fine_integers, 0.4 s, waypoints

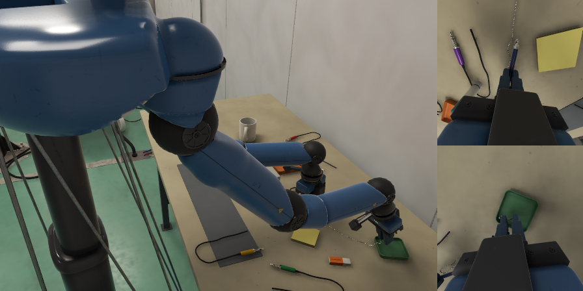R 716 -234 46, 39 -2 -92, -5 -100 0, 12. L 605 -7 46, 10 3 -99, -97 -20 -11, 8. Base. Camera -117 -717 850, 40 76 -50, 88 -47 0
71587,-23350,4554,30702,-732,6205,1225,60518,-696,4643,-23688,19297,-976,755,0,0,0

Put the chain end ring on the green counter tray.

72250,-24790,3587,30689,-738,6242,873,60568,-1003,2704,-23769,19379,-994,0,7,-5,0
